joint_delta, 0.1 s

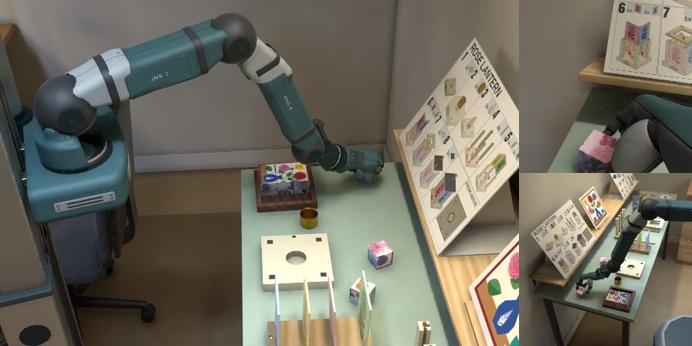R joints -7 74 84 -33 46, 736 119 31, 35 48 -80, 88 -47 11, 23, tips 15 19 124, 15 71 125, 7 43 69. Torso joints 752. Base. Camera 107 -1202 1129, 20 77 -60, 96 -29 -4

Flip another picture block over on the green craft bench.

R500508504470531485t500504500i500496499m500500500
